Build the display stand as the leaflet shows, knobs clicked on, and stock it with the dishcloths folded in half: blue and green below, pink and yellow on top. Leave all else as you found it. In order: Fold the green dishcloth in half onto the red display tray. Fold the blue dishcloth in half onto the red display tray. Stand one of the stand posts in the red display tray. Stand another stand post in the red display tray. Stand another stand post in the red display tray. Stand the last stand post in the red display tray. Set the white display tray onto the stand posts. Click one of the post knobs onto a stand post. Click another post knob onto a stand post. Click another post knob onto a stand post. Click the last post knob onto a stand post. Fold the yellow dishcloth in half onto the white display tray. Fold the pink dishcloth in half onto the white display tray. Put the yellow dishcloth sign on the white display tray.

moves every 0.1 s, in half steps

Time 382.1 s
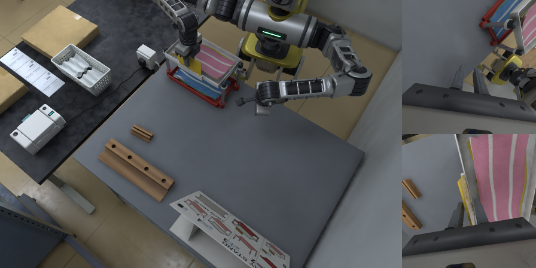C563 R489753460500600500560500580024e455709523 L555752409501593537503463593020e625704402

hold
hold
R500496500
R500492500 L502500499500500500505
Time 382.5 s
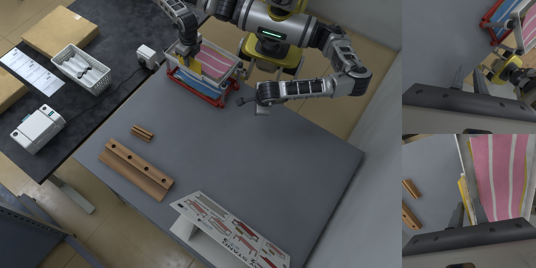C563 R489753460500600500560500580024e455709523 L555752409501593537503463593020e625704402

R500484500 L504500500
R500474500 L507500501500500500506
R500468500 L509498501
R498464501499500498510 L511498500500500500513
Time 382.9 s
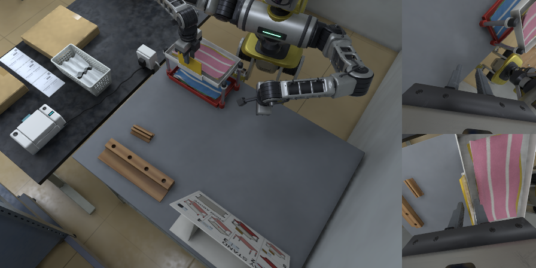C563 R489748460500600500560500580024e455708523 L556752409501593537503463593031e627704401

R499460503495498493500 L517498499
R499458503491500489520 L524496501500500500512
R495460509489500483500 L532494500498500501500
R487462516488500481513 L538494497496502500511
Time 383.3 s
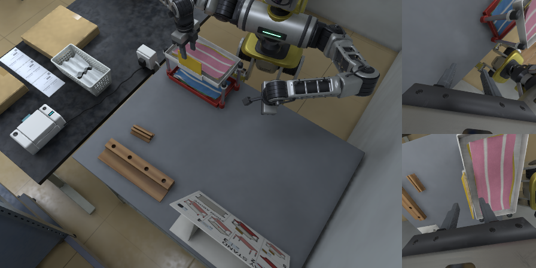C563 R489740461506600495560501580046e455709526 L560752409501593537503463593056e632704402

R478470524485500480500 L543494495489506500500
R471478534485500478513 L547496493486510502511e548488511
R466484542485500478500 L551496492482510503500
R463488546485500478513 L553494491481510501510
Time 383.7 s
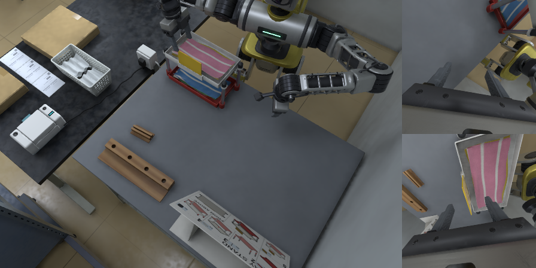C563 R483733467522596483559500580072e455722537 L570750408501596529508471596078e643702404

R462488548485500478500 L554494490481510501500
R461488547485500478512 L553494491481508501511
R467490540488500481500 L544494492486508502500
R473492533489500485500e513520527 L536496494489508500500
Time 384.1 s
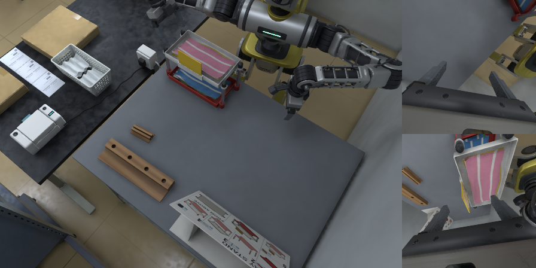C563 R474730479540587471559500580097e458735544 L583749406501599513516487598099e654702407

R475492528490502487510e516506534 L533498495489506500508
R474492530490502487500e518500538 L534496494487506501500
R473490533489500485503e520498537 L536496494486506502500e536502520
R477490529491500489500e516494528 L531496496489506500500e531496517
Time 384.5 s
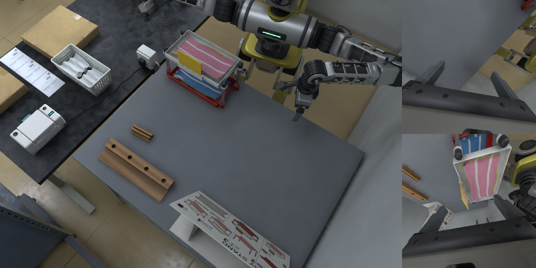C563 R468728486549579463560500580110e462736552 L591748405500600503521497598107e662703411

R484492520495500493500e513496521 L520498496494504500500
R493498509498500496500 L511500495
hold
L501500502
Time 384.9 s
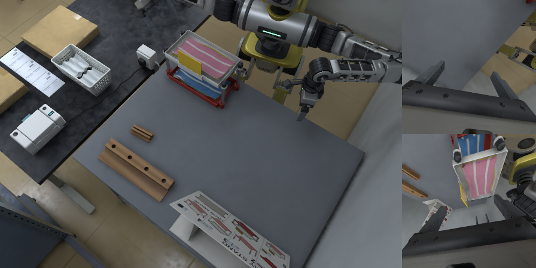C563 R466727489551577461560500580110e464735555 L594748404500600500522500597107e665703412

hold
hold
hold
hold
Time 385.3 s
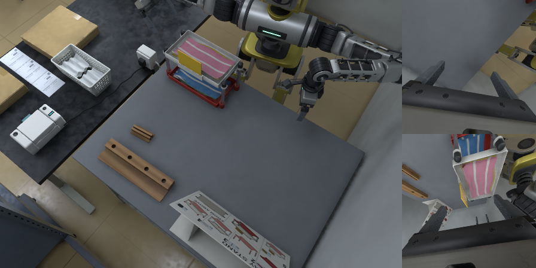C563 R466727489551577461560500580110e464735555 L594748404500600500522500597107e665703412

hold
hold
hold
hold
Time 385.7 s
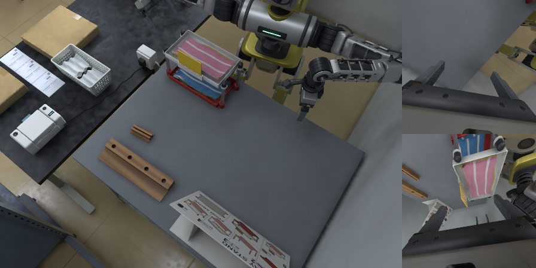C563 R466727489551577461560500580110e464735555 L594748404500600500522500597107e665703412

done
